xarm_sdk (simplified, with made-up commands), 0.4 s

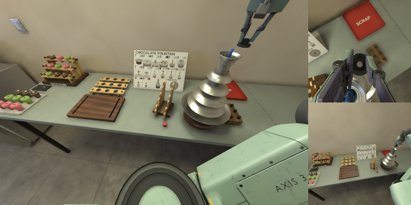R 726 -288 455, 42 -27 -87, -53 -85 0, 21. Base. Camera 236 10 550, 70 9 -71, 12 -99 0
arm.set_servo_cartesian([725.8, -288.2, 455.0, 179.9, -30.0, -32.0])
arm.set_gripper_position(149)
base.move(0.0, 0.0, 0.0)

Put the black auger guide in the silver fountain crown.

arm.set_servo_cartesian([687.5, -249.0, 470.7, 179.9, -29.9, -20.1])
arm.set_gripper_position(82)
base.move(0.0, 0.1, 0.0)
